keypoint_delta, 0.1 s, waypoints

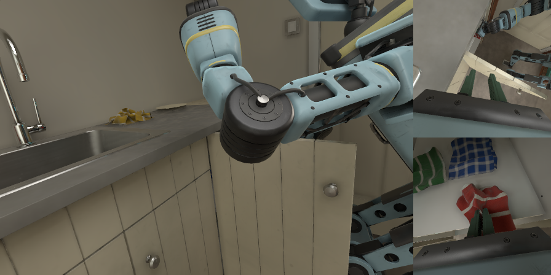R 102 507 1019, -56 73 38, 56 0 83, 5. L 47 50 633, 17 88 44, 93 0 -37, 30. Base. Camera 1064, -3 26 96, 99 12 0

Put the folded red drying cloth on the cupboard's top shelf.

R496504504503500504498500496 L499500500500501499500500500 B500500500
